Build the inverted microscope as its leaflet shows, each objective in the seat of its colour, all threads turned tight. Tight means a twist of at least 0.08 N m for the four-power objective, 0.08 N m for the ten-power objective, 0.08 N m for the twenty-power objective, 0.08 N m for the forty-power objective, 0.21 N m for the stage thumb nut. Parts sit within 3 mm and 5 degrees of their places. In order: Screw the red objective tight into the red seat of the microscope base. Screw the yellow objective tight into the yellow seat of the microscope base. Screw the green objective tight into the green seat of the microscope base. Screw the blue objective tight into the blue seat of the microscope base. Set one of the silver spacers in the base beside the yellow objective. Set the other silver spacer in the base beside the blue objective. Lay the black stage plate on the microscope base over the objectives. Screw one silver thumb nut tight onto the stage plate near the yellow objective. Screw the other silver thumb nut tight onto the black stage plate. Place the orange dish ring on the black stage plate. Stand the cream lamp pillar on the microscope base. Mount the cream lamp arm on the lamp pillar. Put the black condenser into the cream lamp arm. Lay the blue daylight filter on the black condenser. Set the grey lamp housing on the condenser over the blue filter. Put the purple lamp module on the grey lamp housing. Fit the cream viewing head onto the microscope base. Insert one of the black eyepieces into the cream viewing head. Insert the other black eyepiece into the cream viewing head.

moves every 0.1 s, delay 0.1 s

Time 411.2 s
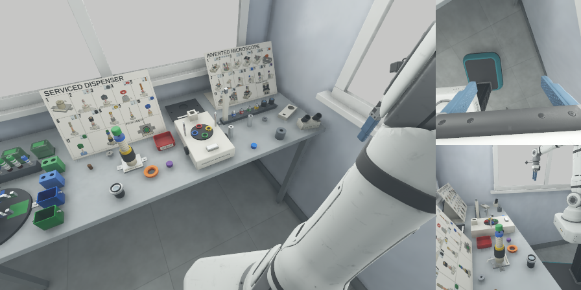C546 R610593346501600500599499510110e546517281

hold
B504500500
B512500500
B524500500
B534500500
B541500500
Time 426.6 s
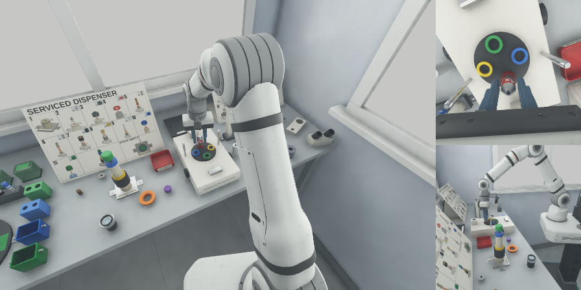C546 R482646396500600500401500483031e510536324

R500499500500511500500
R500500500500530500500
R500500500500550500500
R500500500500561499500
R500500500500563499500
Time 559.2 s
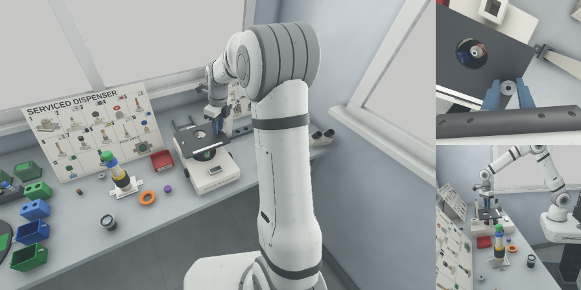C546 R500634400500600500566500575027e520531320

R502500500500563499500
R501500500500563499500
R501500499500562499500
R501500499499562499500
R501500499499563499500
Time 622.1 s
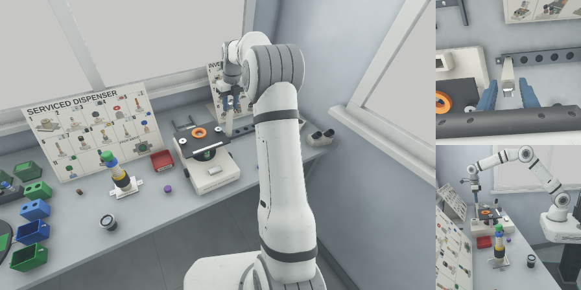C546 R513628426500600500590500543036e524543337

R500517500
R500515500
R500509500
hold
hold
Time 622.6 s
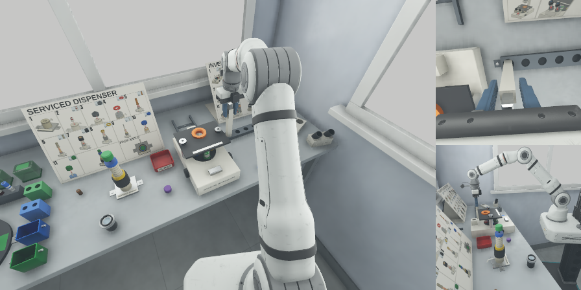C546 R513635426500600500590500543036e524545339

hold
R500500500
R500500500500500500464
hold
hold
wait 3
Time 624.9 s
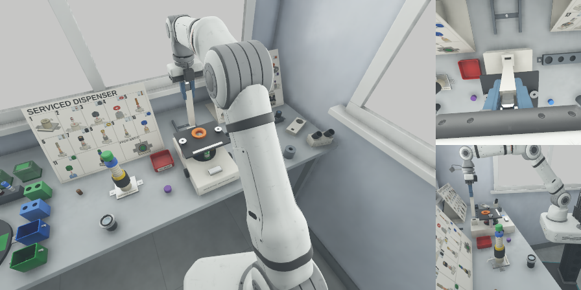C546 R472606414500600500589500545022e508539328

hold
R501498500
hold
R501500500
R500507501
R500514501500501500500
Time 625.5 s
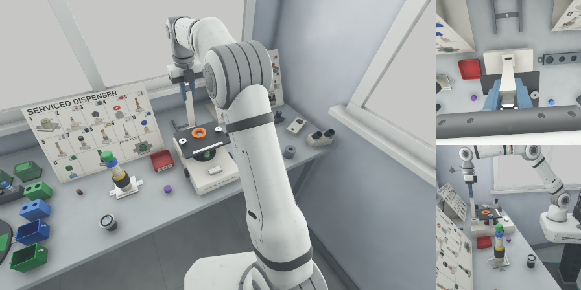C546 R472606414500600500589500545022e508540329

R500515501
R500510500
R500506500
R500506499
R500504500
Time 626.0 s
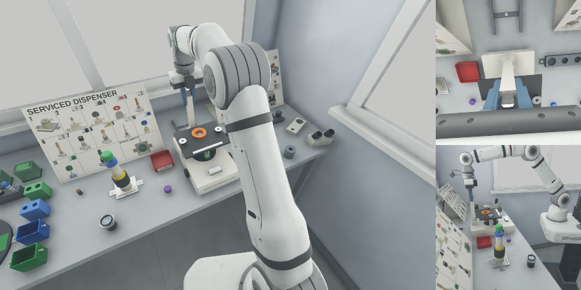C546 R472612415500600500590500544022e507541330

hold
hold
hold
R500509500
R500518500
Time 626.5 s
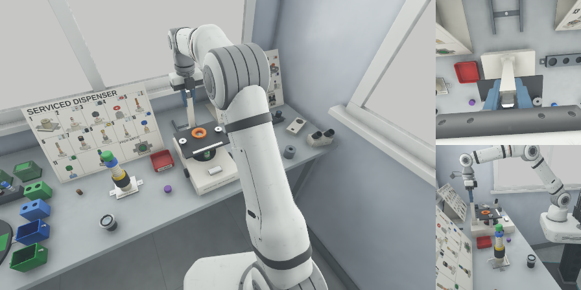C546 R472614415500600499590500544022e507541330

R500520500
R500513500
R500506500
hold
hold
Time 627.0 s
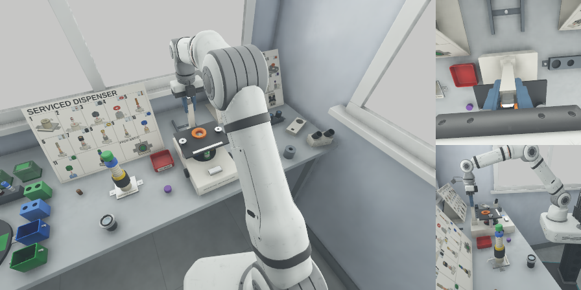C546 R472621415500600500590500544022e507542331

R500501500500500500540
R500500500500500500540
R500499500500500500540
R500496500500500500539
R500485500
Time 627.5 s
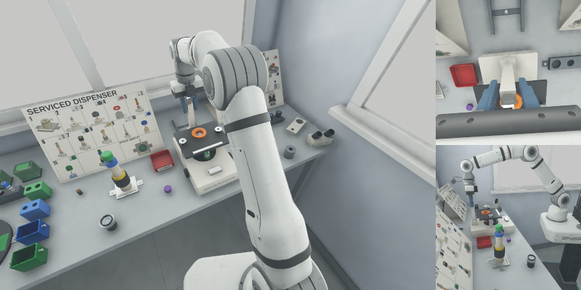C546 R472621415500600500590500544040e507542331

R500472499
R501460499
R505456500500498500500
R523465504499489501500
R544478507499480501500
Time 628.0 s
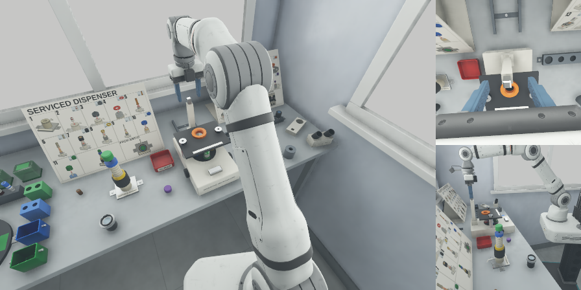C546 R474604415500600500589500546066e508540329

R559497510499474502500
R563511511500472501500
R562521512500472501500
R561524512500472500500
R561527512501472500500
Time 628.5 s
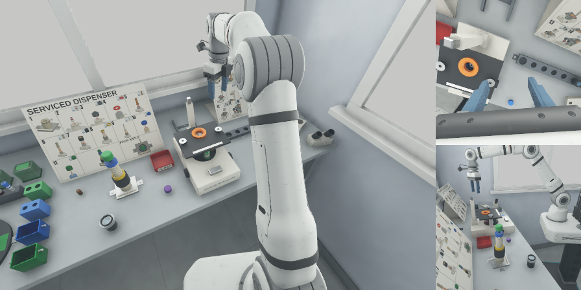C546 R504606420498600498558502581066e520537330

R560528513501472500500
R560528512501473500500
R560528513501473500500
R560528512501473500500
R559529512501473500500
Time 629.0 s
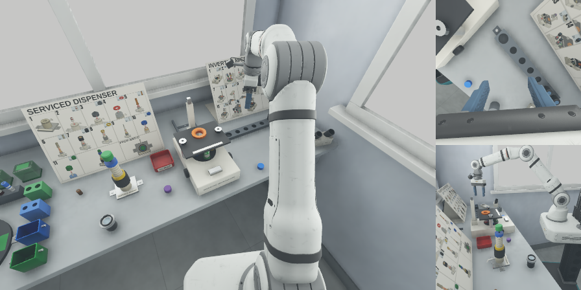C546 R535621427499600499513501599066e533541335

R559529512501473500500
R559529513501473500500
R559530512501473499500
R558531512501474499500
R558530512501474500500
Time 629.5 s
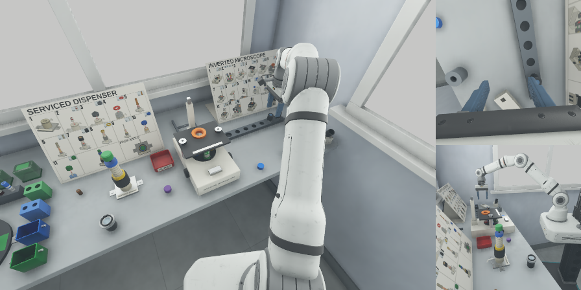C546 R566636433499600500466500594066e547552344

R558531512501474500500
R557534512501474500500
R552537511501476499500
R538537508501482499500
R522533505500489499500
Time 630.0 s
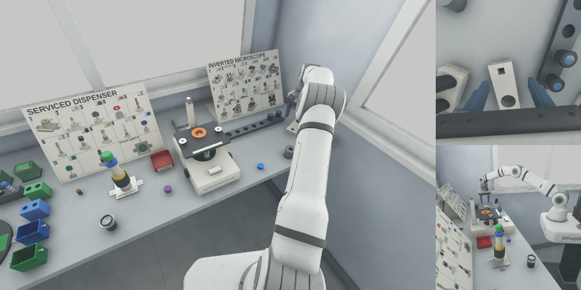C546 R594654438500600500429500570066e562571352

R509519502
R503507501
R500499500501500500500
hold
hold
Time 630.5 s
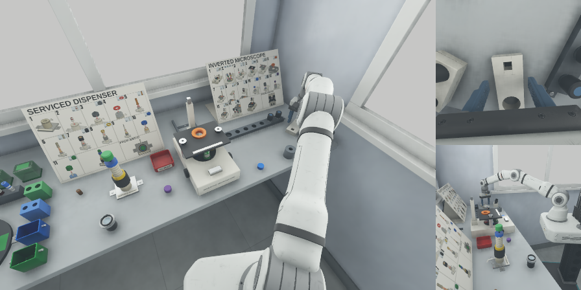C546 R598661439500600500425500566066e566579355

R498506499
R497512498
R497517499
R499516500
R500511499
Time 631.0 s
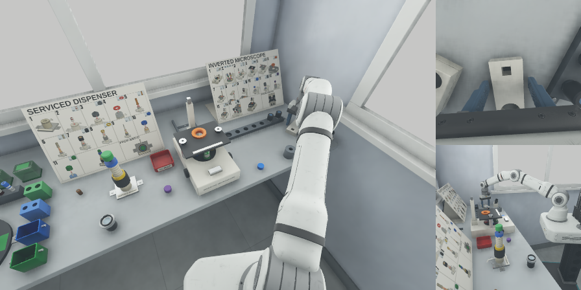C546 R597666439500600500425500566066e566579355

R500504499
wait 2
R500500500500500500460
R500500500500500500460
R500500500500500500460
hold
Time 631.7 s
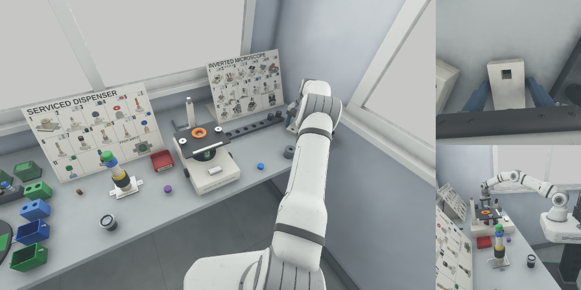C546 R597668439500600500425500566065e566580356

R500499500500500500460
R500499500500500500490
R500497500500500500490
R498485499500501500490
R493470498500504500500
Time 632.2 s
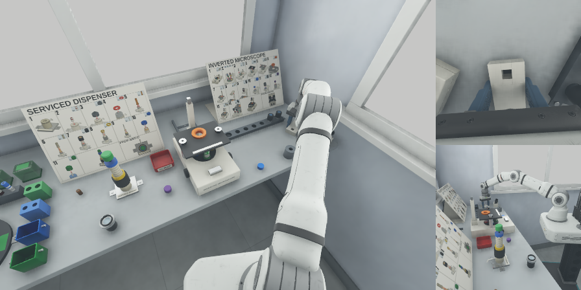C546 R597668439500600500425500566052e566580356

R478459495500512500500
R463456492500521500500
R451459491500527500500
R447463489499529500500
R446466489499530500500
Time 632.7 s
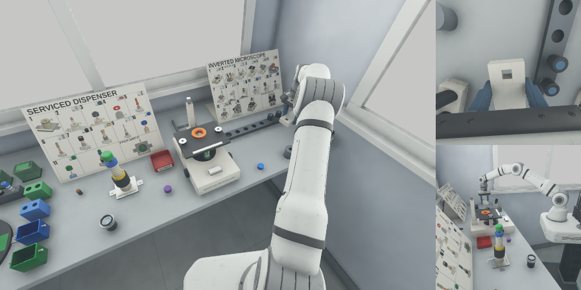C546 R583650436500600501445499583052e558564350

R446466489500530500500
R446466489500531500500
R446467489499531500500
R446468489499531500500
R445468489500531500500
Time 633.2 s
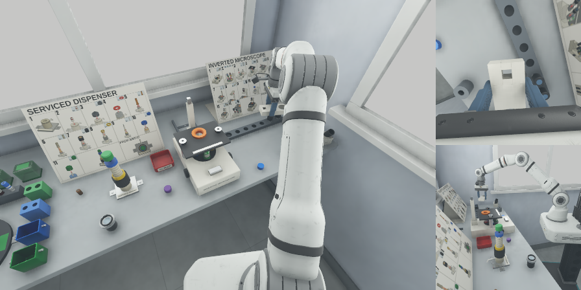C546 R555632431500600500496500600052e543549342

R445468488500531500500
R445469489500531500500
R445470489500531500500
R445469488500531500500
R446468488500530500500
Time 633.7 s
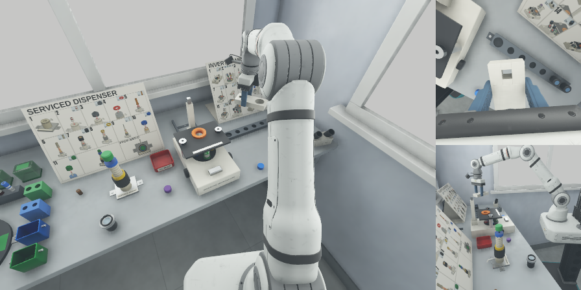C546 R527617425500600500549499587052e530540334

R446469488500530501500
R445471487500528501500
R445474485499525500500
R453482485499518500500
R464491488500510500500
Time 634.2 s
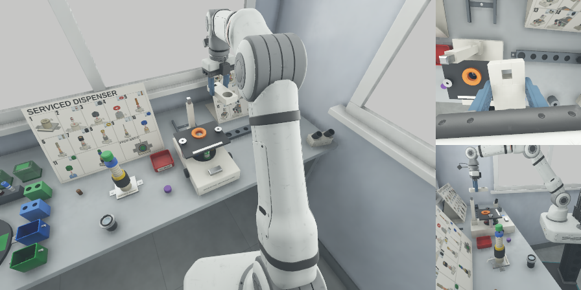C546 R498601419500600500585500553052e519536328

R481496492500504501500
hold
hold
hold
R489503495
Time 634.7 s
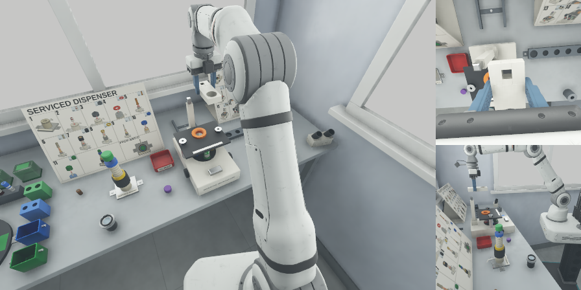C546 R489599415499600500590501544052e515536326

R478505489
R469507484
R469507483
R479509488
R491510495500500500500
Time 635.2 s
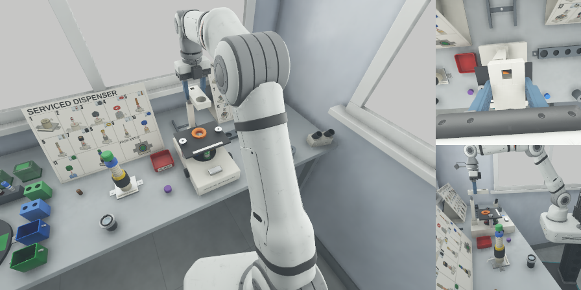C546 R478602410500600500590500544052e511535323

R499509499
R500507500
R500504500
hold
hold
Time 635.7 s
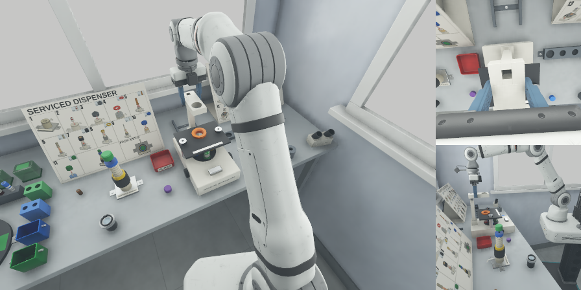C546 R475606409500600500590500544052e510535323

hold
R500505500
R500511500
R500512500
R500508500
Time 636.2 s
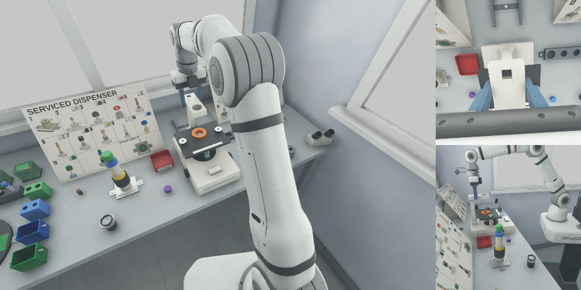C546 R475609409500600500590500544052e510535324

R500503499
hold
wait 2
R500500500500500500510
R500499500
hold
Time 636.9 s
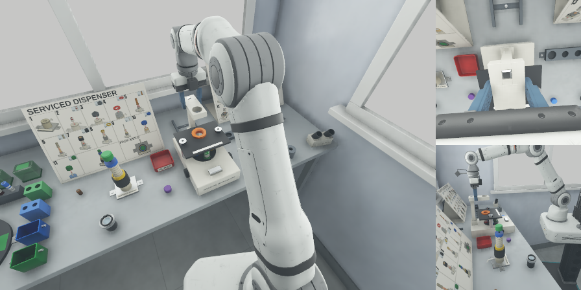C546 R475611409499600501590500544052e510535324

R500495500
R500485499
R497474496
R486473480501500499500
R474481463
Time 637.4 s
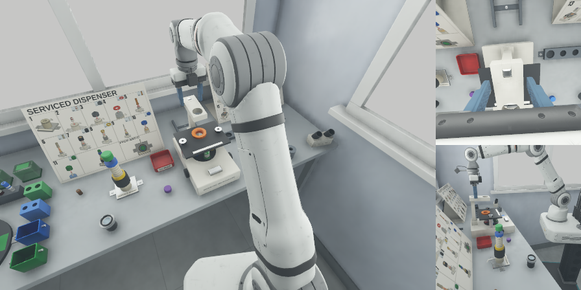C546 R475605408499600500590500544062e510534322

R465495452
R464508450500500499500
R465518450
R465522449
R466524449
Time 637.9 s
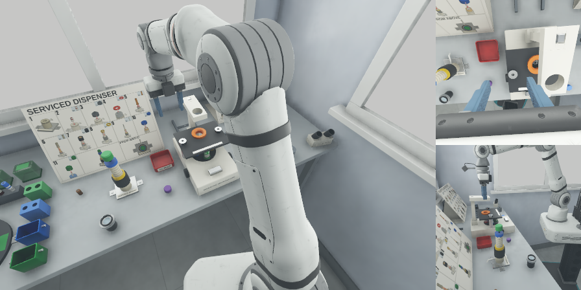C546 R459604386501600502590498544062e507527308

R467526450
R467527451
R467527451
R468528451
R468529452499500501500
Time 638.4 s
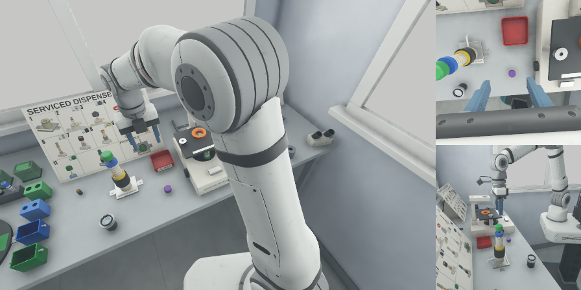C546 R441618360501600502590498544062e502525298

R468530452
R468530452
R468531452
R468531452
R469534454
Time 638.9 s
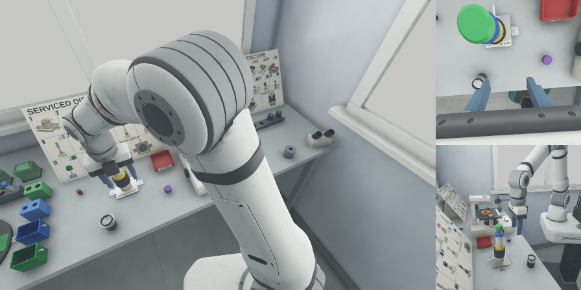C546 R424633335501600501590499544062e492527293

R472536458499500501500
R480536470
R488532483
R495520493
hold
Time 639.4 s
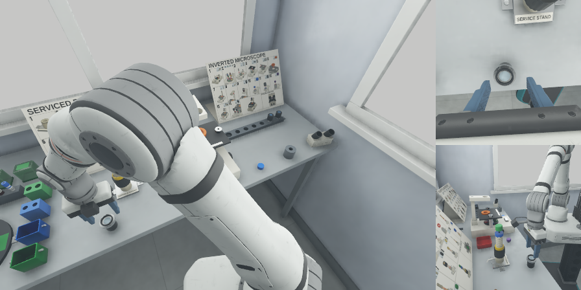C546 R412651317500600500590500544062e479533290

hold
hold
hold
hold
R498511502
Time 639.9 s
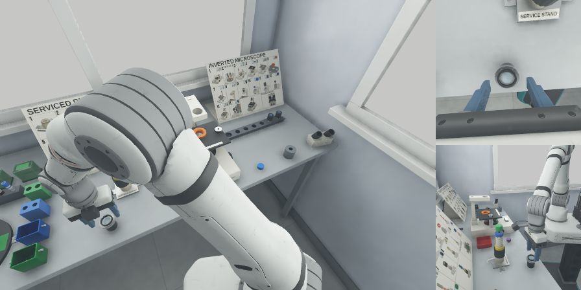C546 R412653317500600500590500544062e478534290

R496520503
R496518502
hold
hold
hold
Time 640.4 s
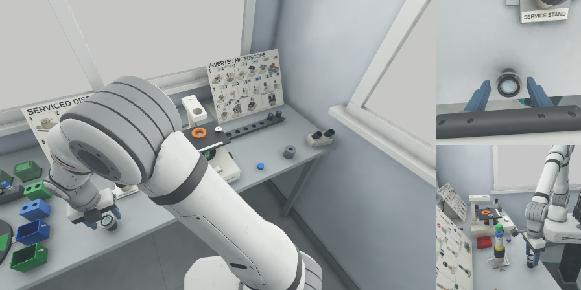C546 R410659318500600500590500544062e474537291

R500500501500500500460
R500500500500500500460
R500500500500500500460
R500500500500500500460
R500499500500500500490
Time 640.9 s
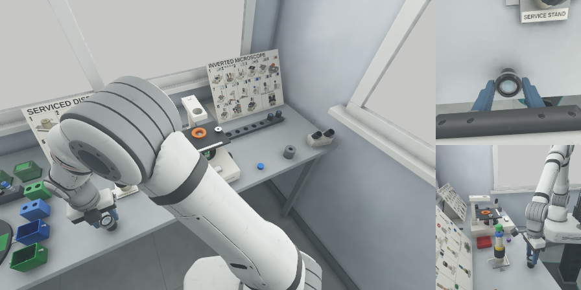C546 R410659318500600500590500544045e474537291

R500499500500500500490
R500497500500500500490
R502485502
R505471505
R515459515
R525455526501500500500
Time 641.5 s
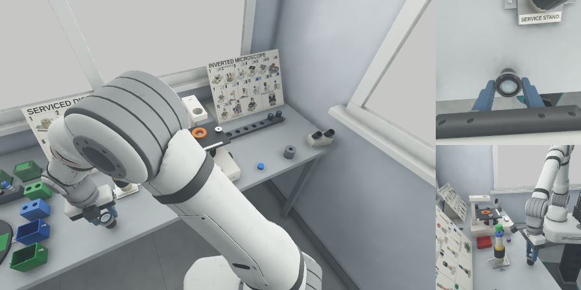C546 R411653319500600500590500544045e478535291

R532457535
R535461537
R536464538500500500500
R536464539501500500500
R536464539
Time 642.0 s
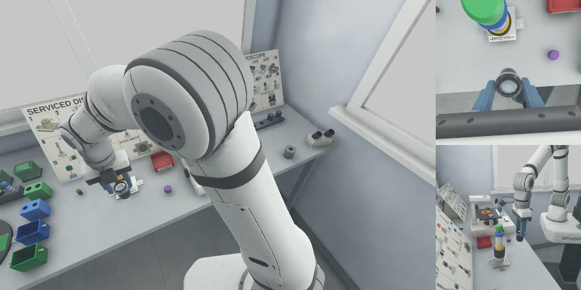C546 R427632335499600501590500544045e495525292

R536464539501500500500
R536465539
R536465540501500501500
R536466540
R537466540501500500500
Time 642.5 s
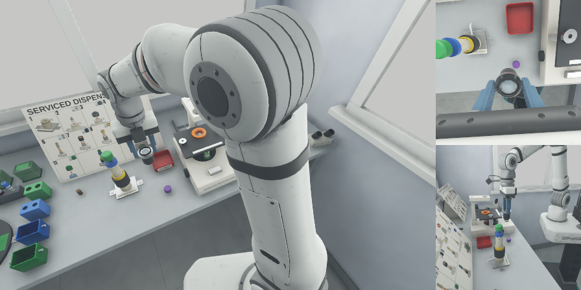C546 R446614355498600502590501544045e508521292

R537466540
R537467540501500500500
R537468541
R538469541501500500500
R539472542
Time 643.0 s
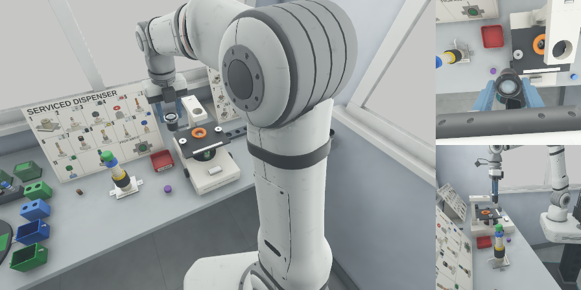C546 R465596376497600503590501544045e515521297

R538478541502500500500
R530495533
R519509522
R508511511
hold
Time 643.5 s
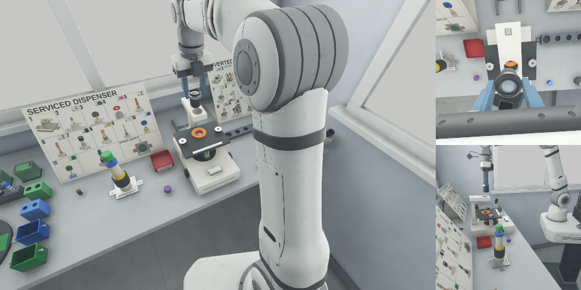C546 R482590394497600504590501545045e518523305

hold
R500500499
R500502500
R499508500
R499513500
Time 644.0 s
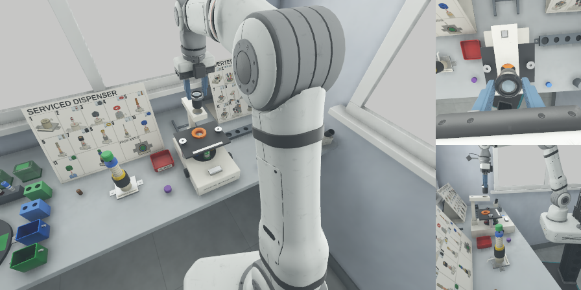C546 R482591395498600505590500545045e518524306

R499514500
R500510500
R500506500
R500505499
R500503500
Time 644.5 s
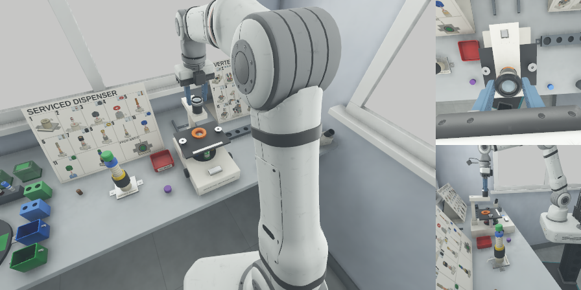C546 R482597395498600505590500545045e517524307

R500501500
hold
hold
R500510500
R499521501
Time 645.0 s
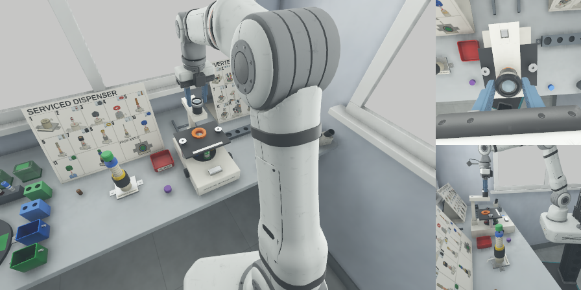C546 R482598395497600505590500545045e517524307

R499523501
R500516501
hold
hold
hold
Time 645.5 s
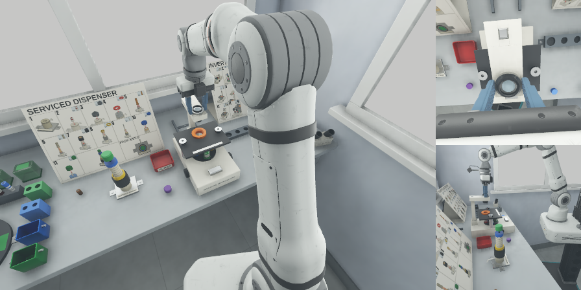C546 R482607395498600505590500545045e516525309

hold
R500498500500500500510
hold
R500498499
R500495499
R503483497
R509474494
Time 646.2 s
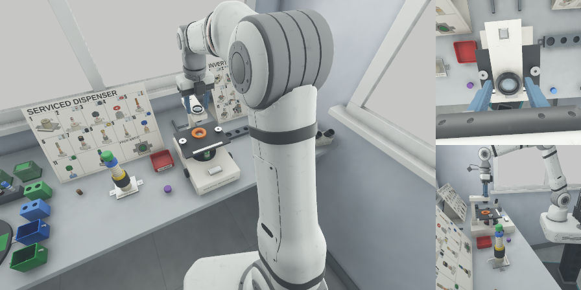C546 R482605395498600505590500545055e517525308

R527485486499498500500
R545506479498496500500
R554527478498497500500
R554539483498499500500
R551546488
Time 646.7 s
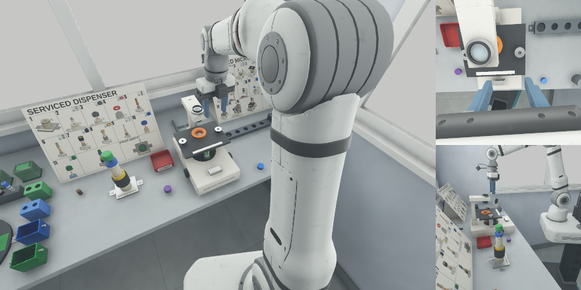C546 R500606387497600503588501548055e523521300

R549549491499501499500
R547550491
R546551492499501499500
R546552493499502499500
R546552494500502498500
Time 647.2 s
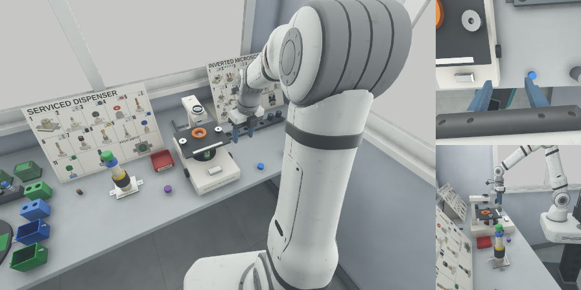C546 R525632382498600501588502547055e530521303

R544553493500502498500
R540553494
R528549496
R516540498
R506524498
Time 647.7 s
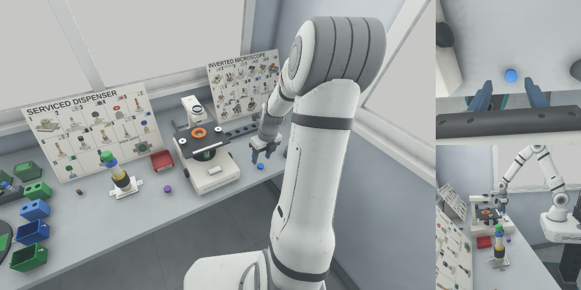C546 R544659379499600500590501545055e538528317

hold
hold
hold
hold
hold
R499504501500501500487
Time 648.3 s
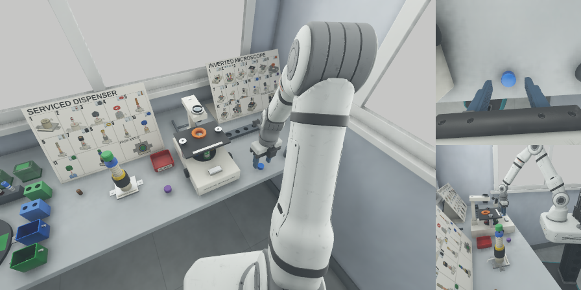C546 R545663379500600500590500545055e539531321

R499508502
R500510501
R500509500
R500506499
hold
